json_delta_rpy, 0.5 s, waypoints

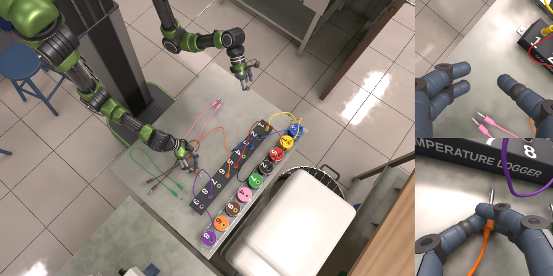R 605 -143 17, 80 -12 -58, 11 -93 34, 0, tips 0 -5 143, 12 0 143, -12 16 147. L 555 281 183, 37 18 -91, 57 -82 7, 29, tips 0 24 145, 12 -23 147, -12 -22 146. Base. Camera 855 -362 1369, -21 26 -94, 76 65 1

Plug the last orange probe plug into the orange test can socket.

{"right": {"position": {"x": -41.6, "y": 4.5, "z": 58.8}, "rotation": {"roll": -18.3, "pitch": 6.4, "yaw": 17.8}, "thumb": {"thumb_x": 0.0, "thumb_y": 4.7, "thumb_z": -0.7}, "index": {"index_x": 0.0, "index_y": -1.0, "index_z": 0.0}, "middle": {"middle_x": 0.0, "middle_y": -14.1, "middle_z": -5.0}}, "left": {"position": {"x": 0.0, "y": -0.2, "z": 0.2}, "grip": 0.24, "thumb": {"thumb_x": 0.0, "thumb_y": 0.6, "thumb_z": 0.0}, "index": {"index_x": 0.0, "index_y": -0.3, "index_z": 0.1}, "middle": {"middle_x": 0.0, "middle_y": -0.2, "middle_z": 0.2}}, "base": {"forward": -0.2, "left": 0.0, "turn_left": 0.0}}
